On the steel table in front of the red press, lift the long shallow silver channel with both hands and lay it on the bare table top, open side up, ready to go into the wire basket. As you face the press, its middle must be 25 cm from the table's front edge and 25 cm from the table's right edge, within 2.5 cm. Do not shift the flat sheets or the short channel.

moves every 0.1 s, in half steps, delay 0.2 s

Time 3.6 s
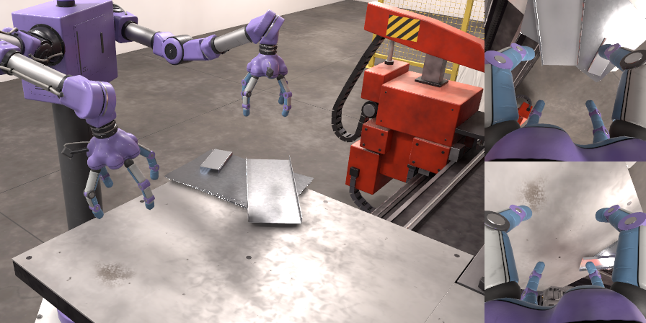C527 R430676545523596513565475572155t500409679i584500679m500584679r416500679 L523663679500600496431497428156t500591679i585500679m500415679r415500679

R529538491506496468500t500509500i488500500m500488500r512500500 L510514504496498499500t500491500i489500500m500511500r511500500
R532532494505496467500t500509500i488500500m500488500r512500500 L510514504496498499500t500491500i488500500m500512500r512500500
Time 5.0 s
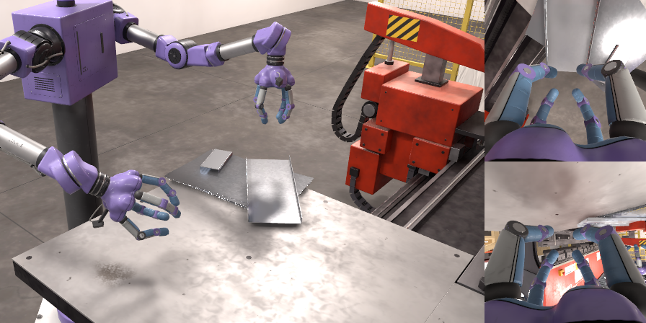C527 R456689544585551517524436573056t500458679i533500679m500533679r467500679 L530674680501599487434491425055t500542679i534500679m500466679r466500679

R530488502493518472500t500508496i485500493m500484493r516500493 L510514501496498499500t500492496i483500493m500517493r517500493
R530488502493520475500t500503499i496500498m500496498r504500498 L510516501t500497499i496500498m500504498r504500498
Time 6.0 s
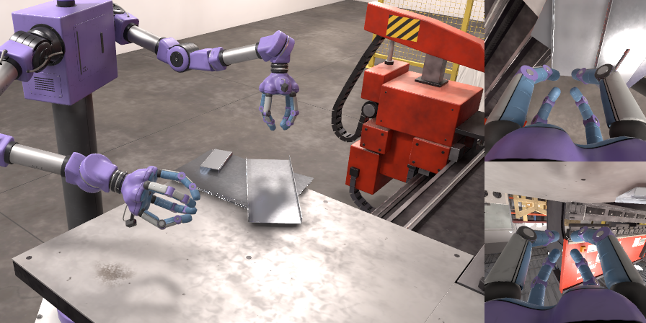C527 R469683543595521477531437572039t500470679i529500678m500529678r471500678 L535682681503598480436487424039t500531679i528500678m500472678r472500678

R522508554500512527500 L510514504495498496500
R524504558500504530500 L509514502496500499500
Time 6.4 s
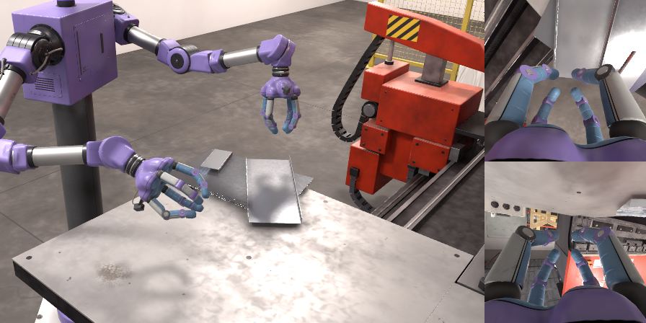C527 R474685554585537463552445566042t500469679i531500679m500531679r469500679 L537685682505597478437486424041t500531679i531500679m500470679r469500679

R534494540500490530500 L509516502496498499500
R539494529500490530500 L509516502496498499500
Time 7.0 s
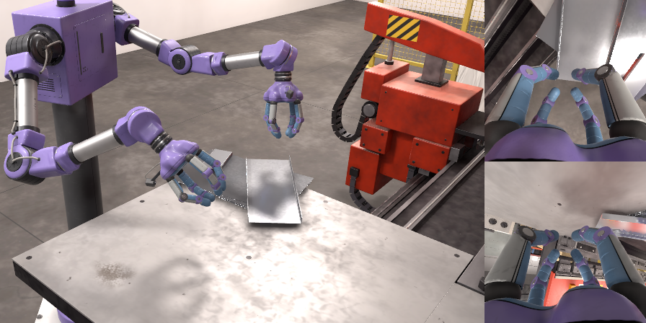C527 R484685566572563471560464571042t500469679i531500679m500531679r469500679 L541690682506596474438483423041t500531679i531500679m500470679r469500679

R556522509508500531500 L509516502496498499500
R553526515506502532500 L510514504496500499500
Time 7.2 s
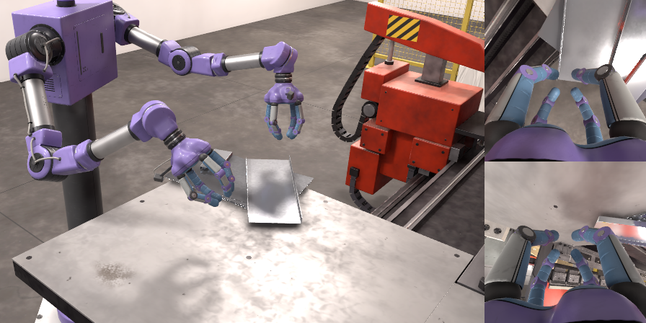C527 R490687567565572474562470572042t500469679i531500679m500531679r469500679 L542691683507596473438483423041t500531679i531500679m500469679r469500679

R551528518505504531500 L511512502494500498500
R547530525505504531500 L510514504494498498500
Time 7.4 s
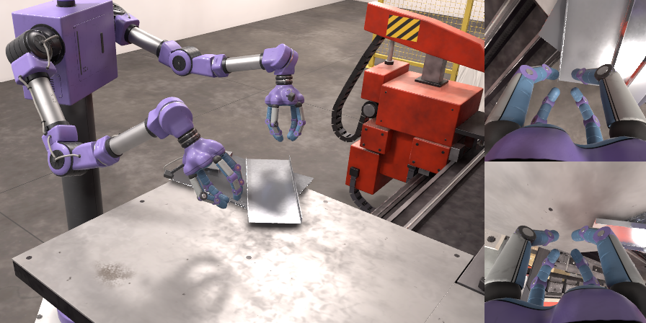C527 R496689568556579477565475572042t500469679i531500679m500531679r469500679 L542693683507596472439482423041t500531679i531500679m500469679r469500679

R539530532503504532500 L509516502
R534528538502504534500 L509514502496498499500
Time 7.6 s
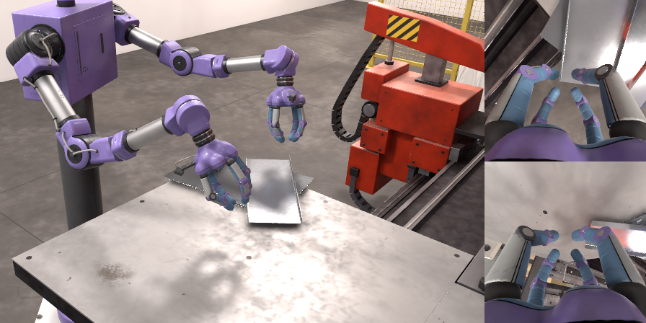C527 R501693571547586478568481571042t500469679i531500679m500531679r469500679 L544695683508595470439481423041t500531679i531500679m500469679r469500679

R531526543501504533500 L509514502496498499500
R524522548499502531500 L507516504496498499500
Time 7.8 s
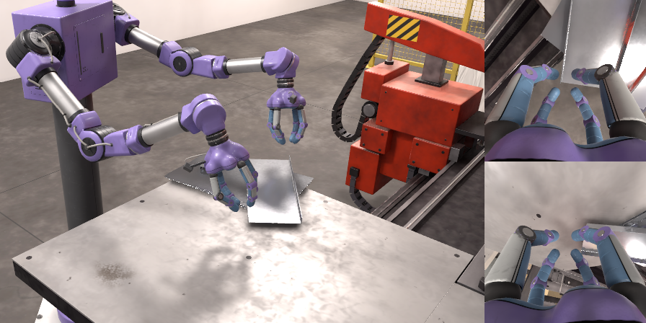C527 R505696574536591479570488570042t500469679i531500679m500531679r469500679 L545696683508595469439480423041t500531679i531500679m500469679r469500679

R519520551496502531500 L509516502497498497500
R513514549493502529500 L509514502497498497500
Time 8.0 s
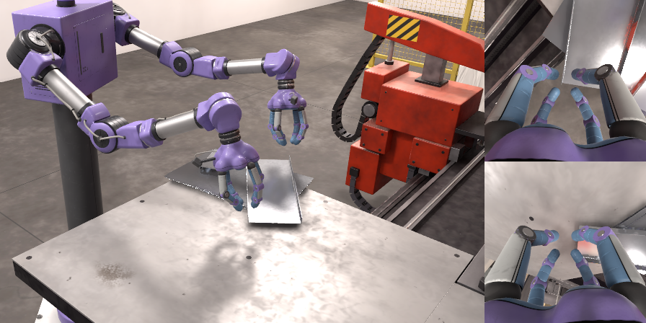C527 R507699579525595479572497570042t500469679i531500679m500531679r469500679 L546698684509594467440479423041t500531679i531500679m500469679r469500679

R510508543494500524500 L509512502496498499500
R503506532494500519500 L506508502
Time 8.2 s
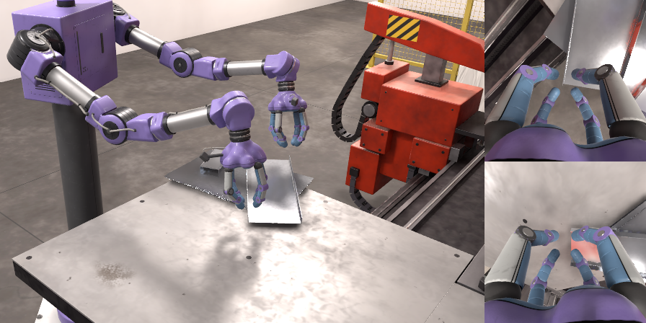C527 R509701585513597478572506569042t500469679i531500679m500531679r469500679 L547699684510594466440479423041t500531679i531500679m500469679r469500679

R503504524495500514500 L504506501
R501502514498500509500 L503504500498500499500
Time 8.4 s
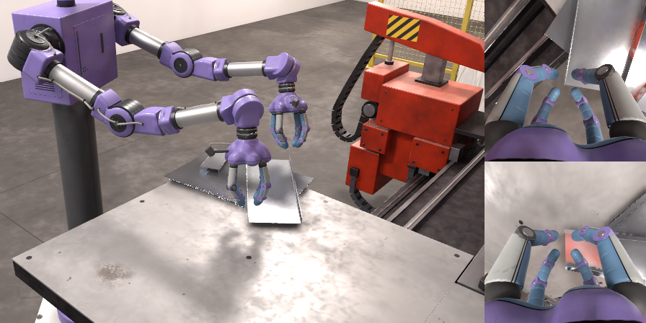C527 R509702589505597476571513569042t500469679i531500679m500531679r469500679 L547701684510593465441478423041t500531679i531500679m500469679r469500679

R500500506
hold
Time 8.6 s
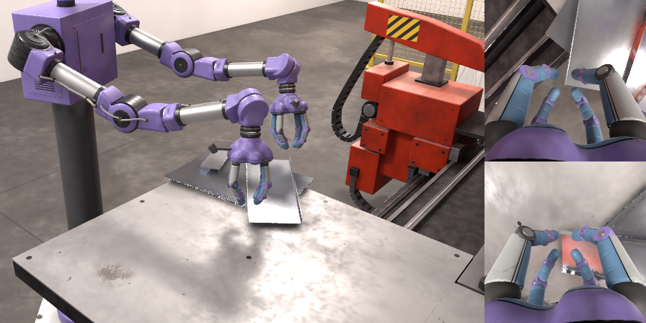C527 R509702591501597474570518569042t500469679i531500679m500531679r469500679 L548701684510593465441477423041t500531679i531500679m500469679r469500679

hold
R500500500
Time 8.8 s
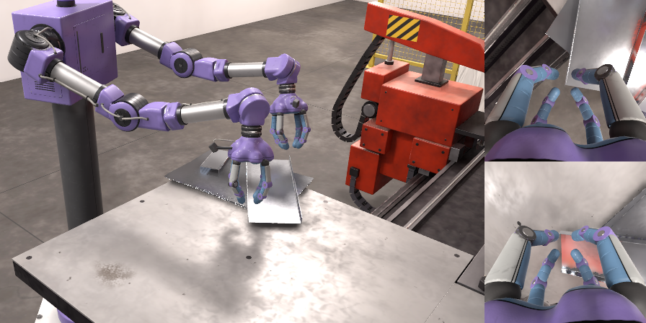C527 R509702591500597474570518569042t500469679i531500679m500531679r469500679 L548701684511593464440477423041t500531679i531500679m500469679r469500679

R500502500t500505500i495500500m500495500r505500500 L500502500t500495500i495500500m500505500r505500500
R500518500 L498518499
R500536500t500505500i495500500m500495500r505500500 L501536498t500495500i495500500m500505500r505500500
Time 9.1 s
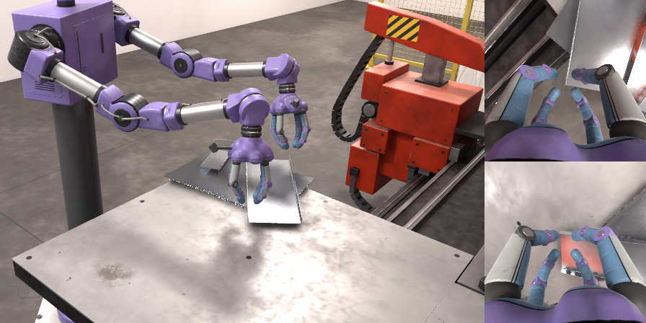C527 R509702592500597474570518569042t500469679i531500679m500531679r469500679 L548701684511593464440477423041t500530679i530500679m500470679r470500679

R498548499t500505500i495500500m500495500r505500500 L501550498t500495500i495500500m500505500r505500500
R498548499t500505500i495500500m500495500r505500500 L502550501t500495500i495500500m500505500r505500500
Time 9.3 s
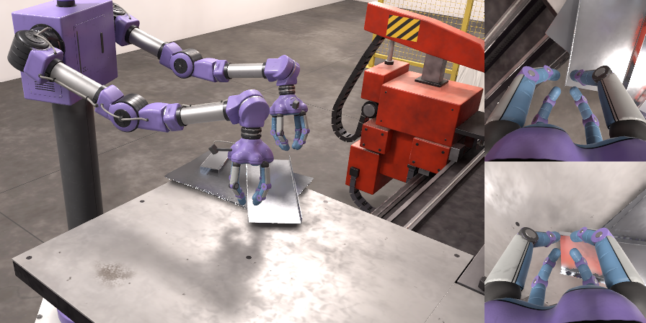C527 R509705592500597474570518569034t500474679i527500679m500527679r473500679 L548704684511593464440477423033t500526679i527500679m500473679r473500679

R500540500t500505500i495500500m500495500r505500500 L499542502t500495500i495500500m500505500r505500500
R500532500t500505500i494500500m500494500r506500500 L500532500t500495500i495500500m500505500r505500500
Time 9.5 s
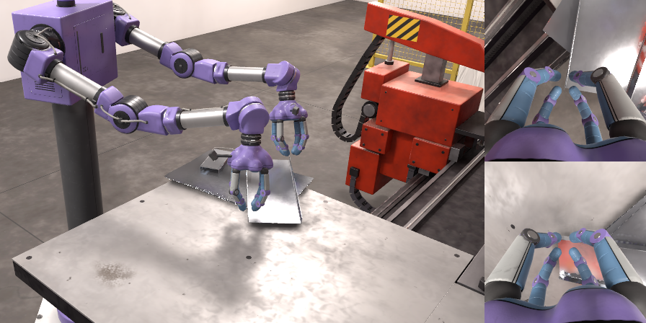C527 R509710591500597474570518569028t500477679i524500679m500524679r476500679 L548709684510593465440477423028t500523679i524500679m500476679r476500679

R502520501t500505500i494500500m500494500r506500500 L500522500t500495500i495500500m500505500r505500500
R500514500t500505500i494500500m500496501r506500500 L500516500t500495500i494500500m500506500r504500500
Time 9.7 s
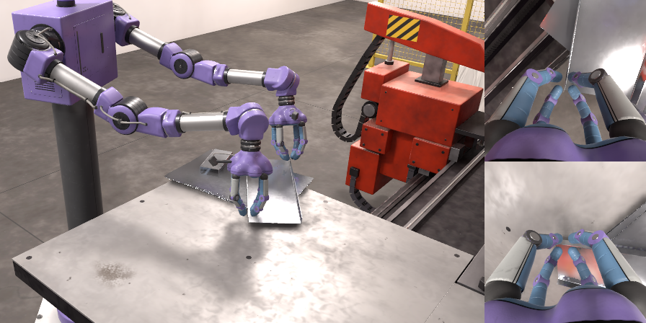C527 R509714591500597474570518569022t500480679i521500679m500521679r479500679 L548713684510593464440477423021t500520679i521500679m500479679r479500679

R498512499t500505500i494500500m501497501r506500500 Lt500495500i494500500m500506500r503499501
R498512499t500500499i499500499m501498501r506500499 L500510500t500500499i494500499m500501499r501499502
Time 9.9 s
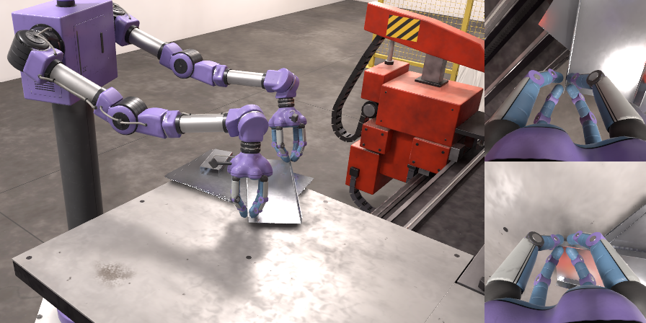C527 R509715592501597474570518569012t500483679i518500679m499515678r482500679 L548715684511593464440477423015t500517679i518500679m500482679r485501677

Rm501498502r507500499 Lt500501499i494500499r500499502
Rm501504502r507500499 Li494500499r495499502
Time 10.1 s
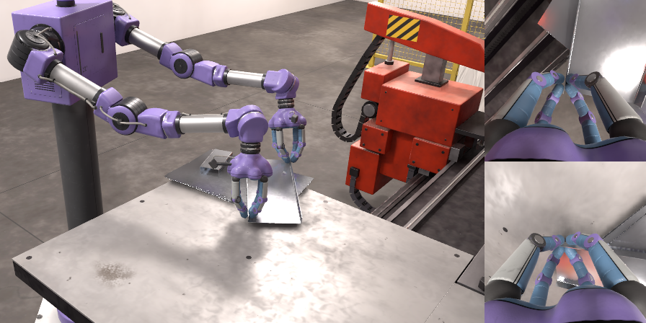C527 R509715592501597474570518569007t500485680i516500680m499511677r485500680 L548715684511593464440477423012t500515680i515500679m501484680r489501677

Rr507501499 Lt500490495i489500493m499514493r506498496
Rt500505497i492501496m501497498r509502494 Lt500482490i478500484m499526485r518498488
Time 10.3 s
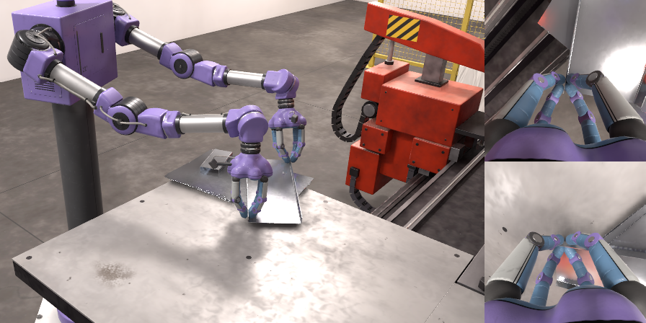C527 R509715592501597474570518569007t500482679i517499679m499509677r487499680 L548715684511593464440477423014t500517679i513500679m501483679r490502677

Rt500513493i480501488m500483490r520501486 Lt500477486i470501476m499533478r527498480
Rt500520488i470501480m499472481r531501477 Lm498530479
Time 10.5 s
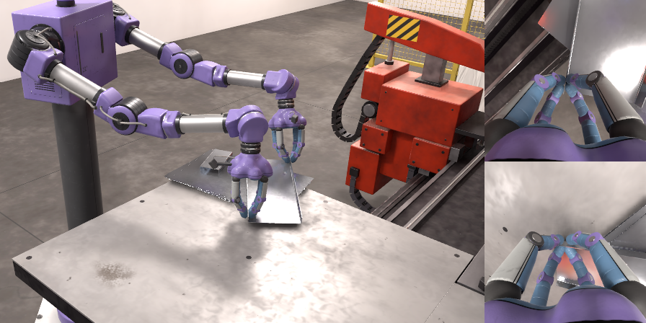C527 R509715592501597474570518569008t500483679i517499679m500511677r489499681 L548716684511593464440477423008t500514678i511499678m501486678r490501675

R498508499t500521487i470502479m499471479r533501475 L500504500m497528480
Ri473504481m499472480 Lr525498482
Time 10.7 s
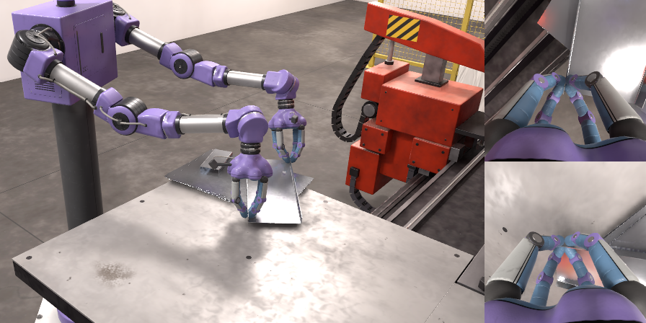C527 R509716592501597474570518569004t500485678i513498677m500509676r490499679 L548716684511593464440477423005t500513677i510500678m502488677r492501675

R498504499i474504482 L500500500
R498500499i474505482 L500498500
R498496499 L500492500
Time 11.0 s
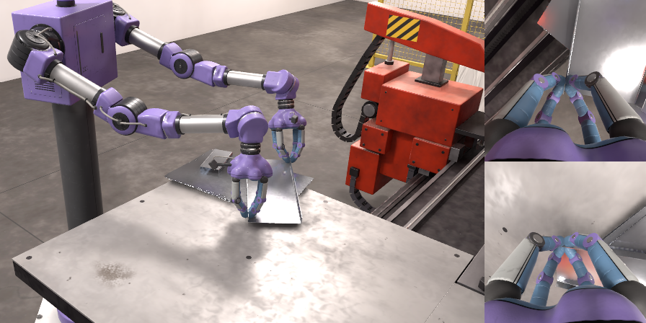C527 R509716592501597474571518569003t500486677i511497676m500508676r490499679 L548716684511593464440477423005t500513677i510500678m502488677r492501675

R498490499 L500486500
R498478499 L501474498
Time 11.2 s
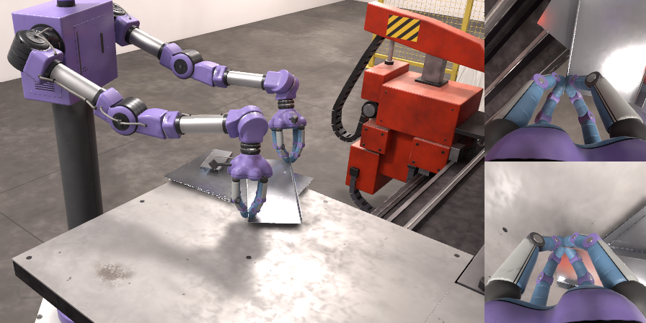C527 R509716592501597474570518569003t500486677i511497676m500508676r490499679 L548716684511593464440477423005t500513677i510500678m502488677r491501675

R498462499i475506483m499472480r533501475 L501464498
R500448500 L501448498m496528481
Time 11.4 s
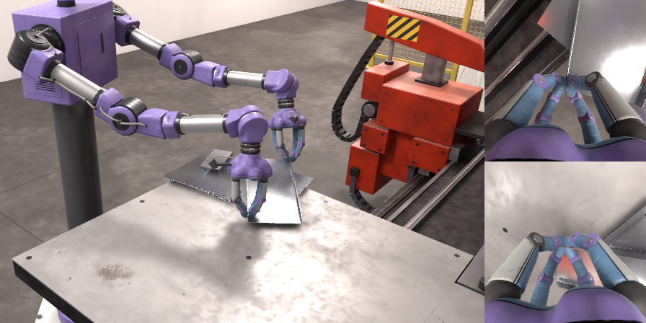C527 R509715592500597474570518569003t500486677i511497676m500508676r490499679 L548715684510593465440477423005t500513677i510500678m502488677r491501675

R500438500 L502438501
R500440500 L502440501
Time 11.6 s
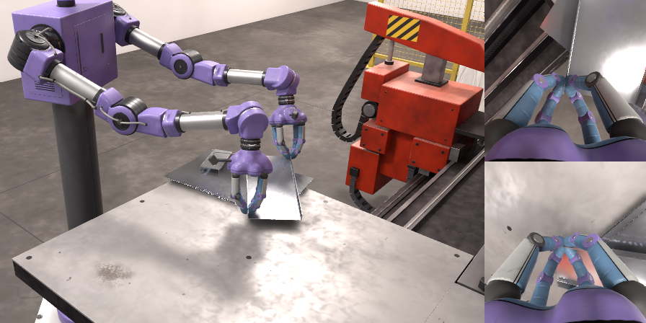C527 R509711591501597474570518569003t500486677i511498677m500509676r490499679 L548711684511593465440477423005t500513677i510500678m502488677r491501675

R500452500 L499452502
R500472500 L499472502
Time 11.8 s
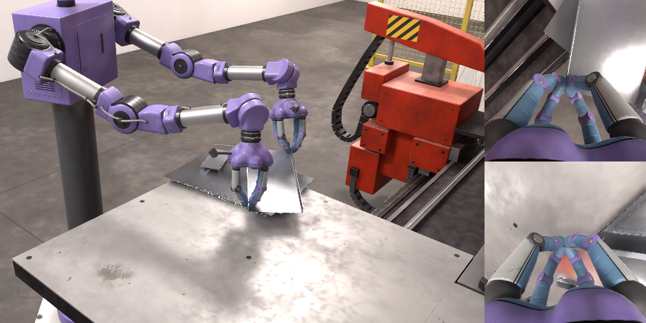C527 R509704591501597474570518569003t500486677i511498677m500509676r490499679 L548704684511593464440477423005t500513677i510500678m502488677r491501675

Ri476507483m498472479r534501474
hold
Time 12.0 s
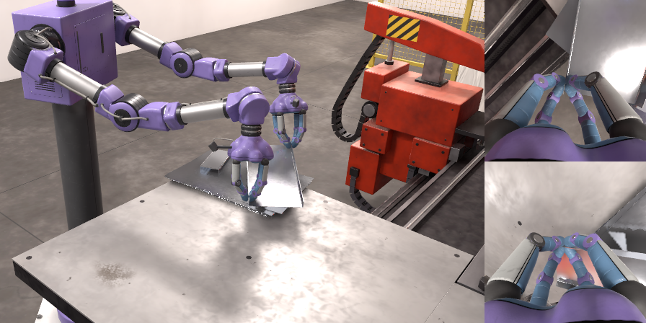C527 R509700591501597474570518569003t500486677i511498677m500509676r490499679 L548700684511593465440478423005t500513677i510500678m502488677r491501675

Lm495528481
hold
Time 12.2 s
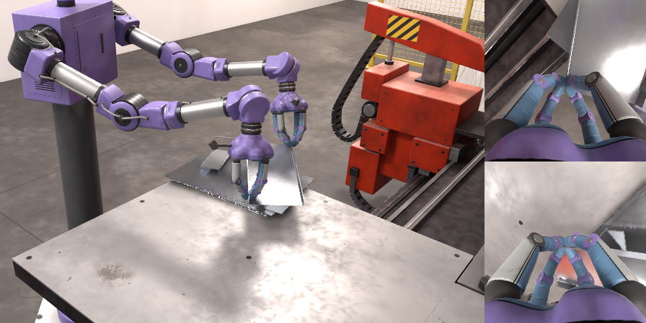C527 R509700591501597474570518569003t500486677i511498677m500509676r490499679 L548700684511593465440477423005t500513677i510500678m502488677r491501675

Rt500518488i476508483m497471479r534501473
R497496500 L501496498
R487496494499502502500 L496494489500502500500
R475496483500506500500i477509484 L489492477500504500500
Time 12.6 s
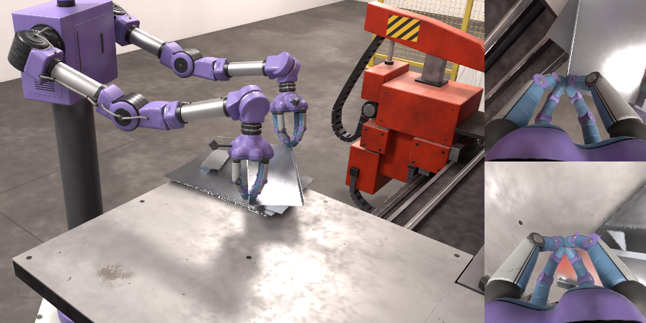C527 R509700591501597474570518569003t500486677i511498677m500509676r490499679 L548700684510593465440477423005t500513677i510500678m502488677r491501675

R459496471500508500500 L481492464500506500500m494527481
R445494465500510500500t500518489r535501472 L476492452500508500500
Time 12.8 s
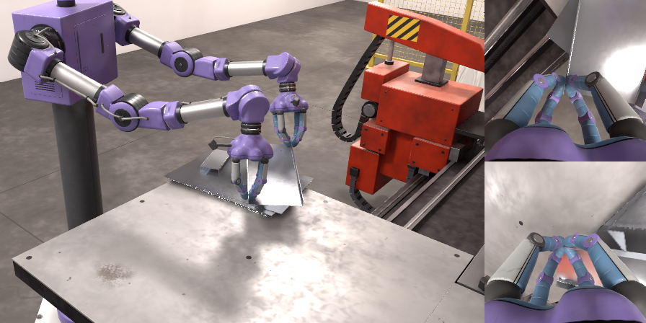C527 R508700591500597474571518568003t500486677i511498677m499509676r490499679 L548700683510593465440477423005t500513677i510500678m502488677r491501675

R431496455502512501500 L466490438497512500500
R419496444502512501500 L457488428496514502500
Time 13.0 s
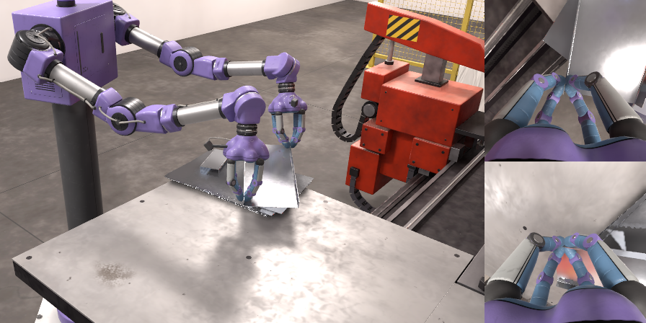C527 R504700588500597474573518566003t500487677i511498677m499509676r490499679 L546699680509593464438477425005t500513677i510499678m501488677r491501675

R415498439502510501500 L451492422490516505500
R417500437502510501500t500517489i478510485 L450494424486516507500
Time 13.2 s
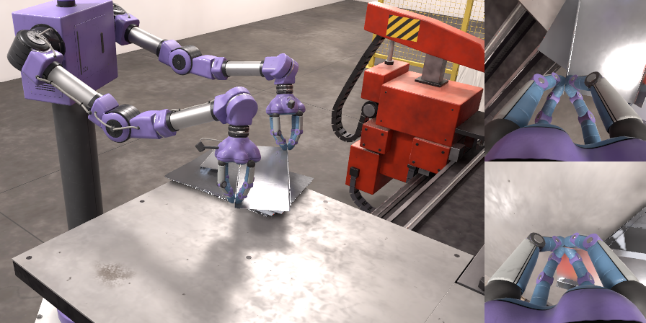C527 R497699584499597475575517563003t500487677i511498677m499509676r490499679 L542698673508593464435477428005t500512677i510499678m501488677r491501675

R417500437502510501500 L447496427483518507500
R414502437502510501500m496471478r536500471 L444496427481518507500
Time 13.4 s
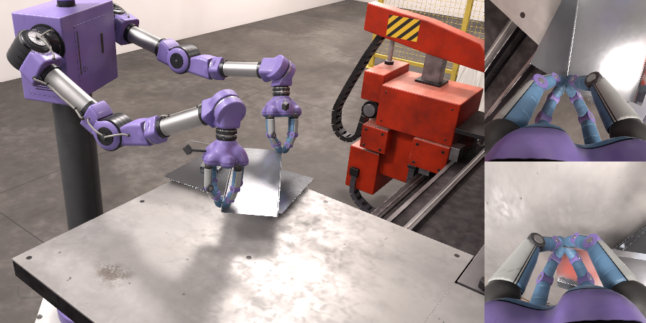C527 R488699577498597475578517560003t500487677i511498677m499509676r490499679 L537698665504592461431474433005t500513677i510499678m501488677r491501675

R413504439502508501500 L442502430479518508500t500479486m493526482r526498481
R414508440503506503500 L439506433478518510500
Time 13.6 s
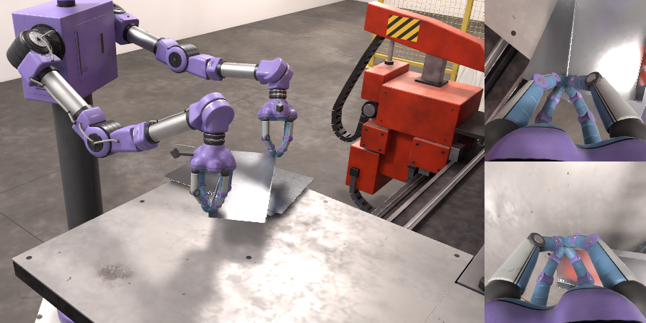C527 R479700571497597476580517558003t500487677i511498677m499509676r490499679 L532698657499590456427469439004t500512677i510499678m501488677r491501675

R413512442503506503500 L436510436477520511500
R413516445502508501500i479511486r536500470 L435514440474520512500
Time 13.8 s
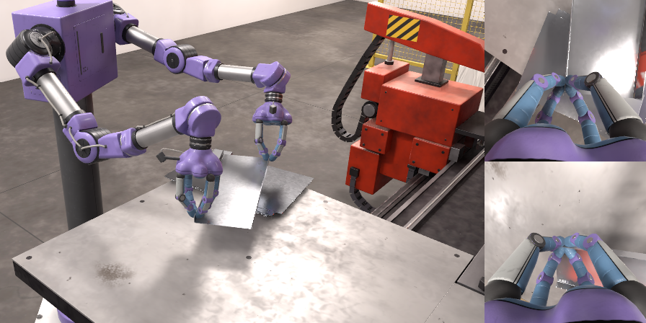C527 R470700564497597476582516555003t500487677i511498677m499509676r490499679 L525698649494586450424463446004t500512677i510499678m501488677r491501675

R412522449502508501500 L433520446472520510500t500480487i471503478m494525483
R412530455502506501500 L432530453472520510500
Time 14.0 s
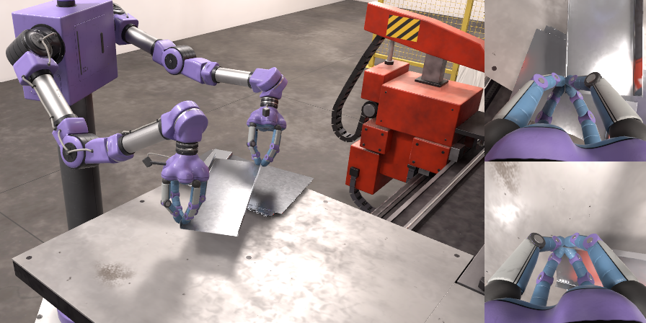C527 R461701558496597477583516554003t500487677i511498677m499509676r490499679 L518699641487582444422457455004t500512677i510499678m501488677r491501675

R421536465 L438538464475516510500
R435540474502502501500t499516490m496470478r537500470 L447542475479512508500r527497480
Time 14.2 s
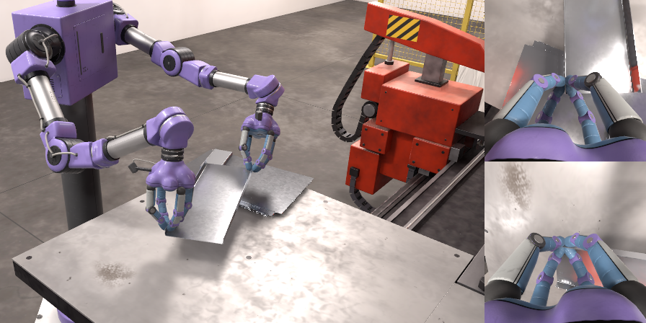C527 R452704553496597477584516552003t500487677i512498677m499509676r490499679 L511701635480576438421450465004t500512677i510499677m500488677r491502675

R451542486 L461542487485510505500
R464540492500502500500 L471540493490508505500i471504479m495525484
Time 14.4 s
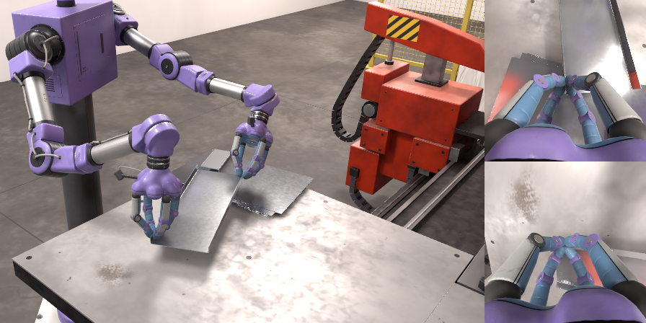C527 R445707549495597478585516551003t500487677i512498677m499509676r490499679 L505704631475571434420446472004t500512678i510498677m500488677r491502676

R477532496i480512487r537500469 L482532500495504503500i471505478
R487524499 L489524504r528496479
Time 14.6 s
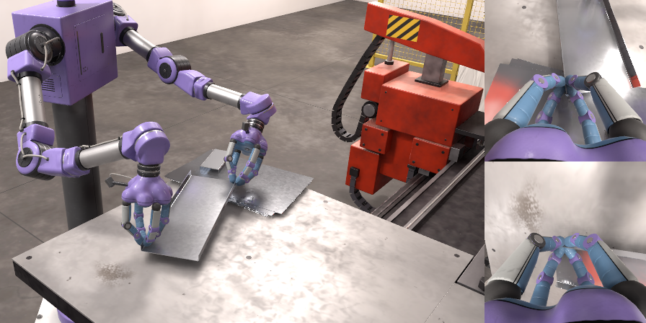C527 R438713547495597478585516550003t500487677i512498677m499509676r490499679 L499710628470566431421443480004t500512678i510498677m499488677r491502676

R493512499 L493514505i472506478
L499502504m495524484
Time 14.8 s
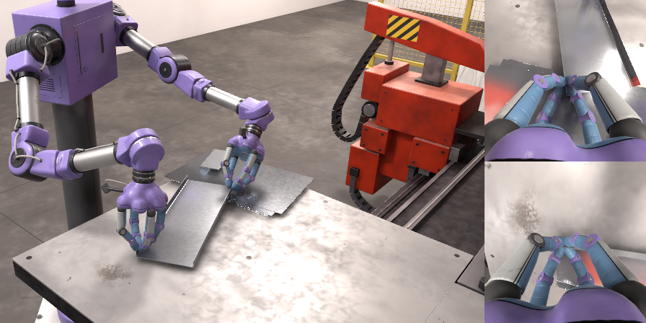C527 R435717547495597478585516550003t500487677i512499677m499509676r490499679 L497713627469564430421442482004t500512678i509498677m499488677r490502676

Lr528495479
hold
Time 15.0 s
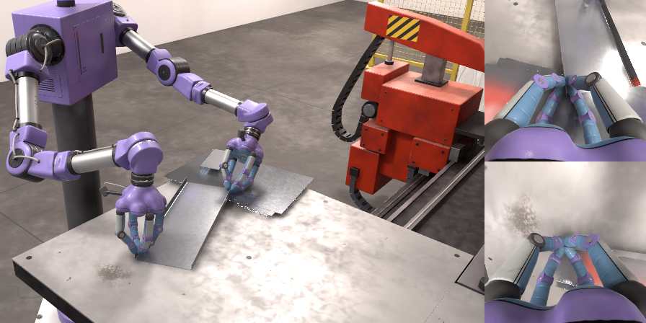C527 R435718547495597478585516550003t500487677i512499677m499509676r490499679 L496715627469564430421442482004t500512678i510499677m499489677r490503676

Rt499515490i480513487m495470477r538500468 Li472506478
L499502504499502502500t500489494i485504491m497512493r515497491
Lt500501500i499500500m500501500r501500500
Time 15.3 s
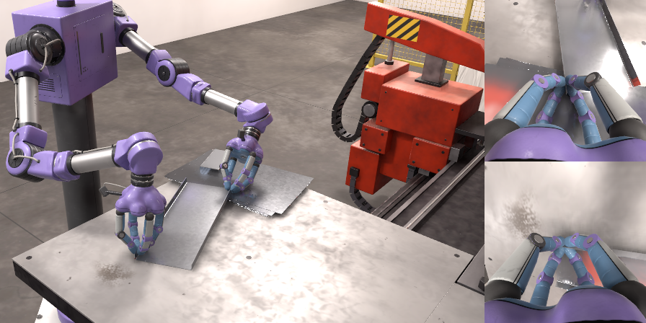C527 R435718547495597478585515550003t500487677i512499677m499509676r490500679 L496715627469564430421442482004t500513678i510499677m499489677r490503676

Ri480512487m496468475r532500476 L499500504t500502500i502500500m500498500r498500500
Ri480513486r533499474 L497496503t500503499i504500499m500496500r496500499
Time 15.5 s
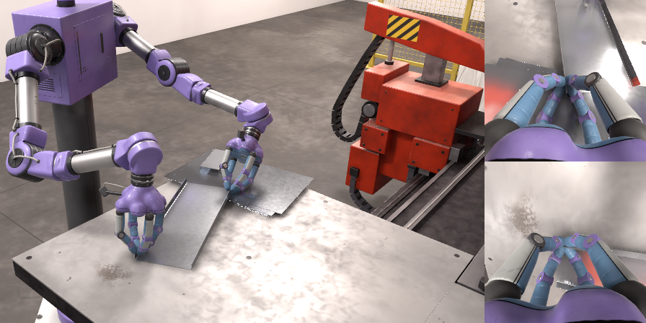C527 R434718547495597478585515550003t500487677i512499677m499509676r490500679 L496715627469564430420442482005t500513679i510499678m499489677r490503676

Ri480512487r532500476 L499494502t500509500i511500500m500488500r489498500
Rt499515490i480513486r534499474 L499492502t500517500i525500502m500475500r475497501
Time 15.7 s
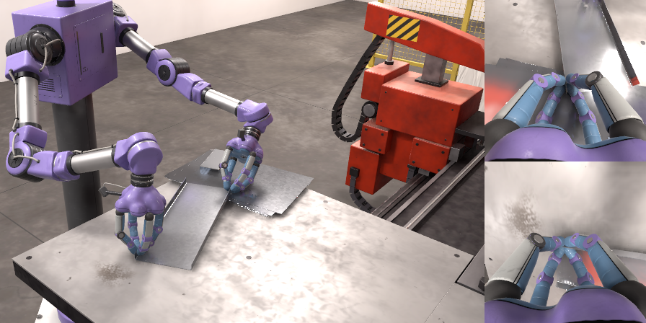C527 R434718546495597478585516550002t500487677i512499677m499509676r490500679 L496715628469564430421442482009t500516679i512499678m500487678r488504677

R495498496 L503486503t500518500i522501501m500470500r476497502
R489498485 L507480504t500512500m499471501r482498502
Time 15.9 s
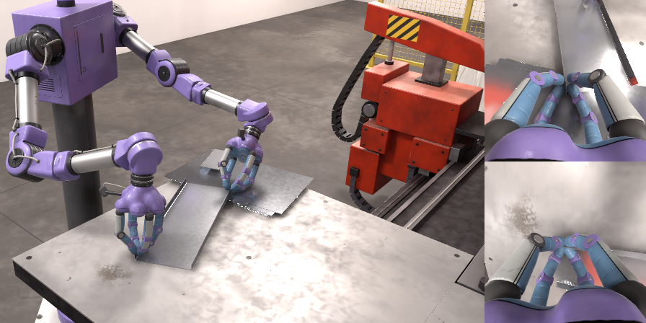C527 R434718546495597478585516550002t500487677i512499677m499509676r490499679 L496714628468564430421442482019t500522679i518499678m500483677r482502676

R480498472 L518468510i506501500m498477502r488498502
R472498459 L527452518m498485502r497499501
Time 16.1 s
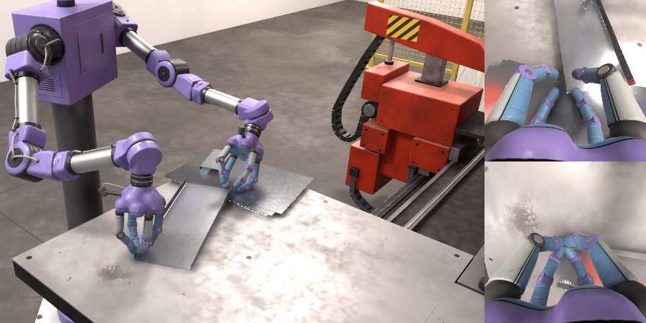C527 R434718546495597478585516550002t500487677i512499677m499509676r490499679 L497712628469564430421442483047t500534678i534499679m501467675r466501677

R461498447 L533442526t500501500m500502502r501500500
R453498435 L535444533m500511501r503500500
